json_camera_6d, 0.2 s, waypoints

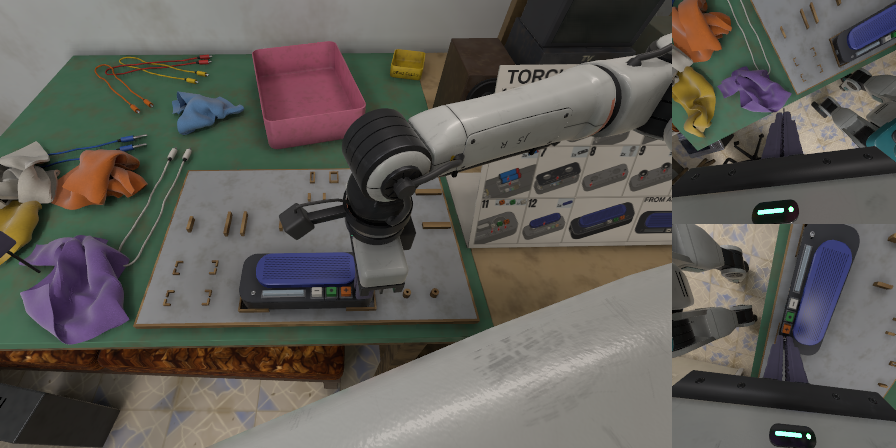R 41 94 486, 0 59 81, -12 -80 58, 5. L -358 19 337, 0 59 81, 95 26 -19, 2. Base. Head -21 54. Camera 512, 0 -59 -81
{"right": {"position": [0.041, 0.094, 0.486], "rotation": [-0.993, 0.093, -0.071, -0.117, -0.803, 0.584], "gripper": 0.005}, "left": {"position": [-0.358, 0.019, 0.337], "rotation": [0.318, -0.768, 0.556, 0.948, 0.258, -0.186], "gripper": 0.002}, "base": [0.000, 0.000, 0.000], "head": [-0.360, 0.944]}

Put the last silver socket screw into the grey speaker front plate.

{"right": {"position": [0.041, 0.096, 0.488], "rotation": [-0.993, 0.090, -0.072, -0.115, -0.803, 0.585], "gripper": 0.000}, "left": {"position": [-0.358, 0.019, 0.338], "rotation": [0.321, -0.770, 0.551, 0.947, 0.259, -0.190], "gripper": 0.000}, "base": [0.000, 0.000, -0.001], "head": [-0.373, 0.938]}
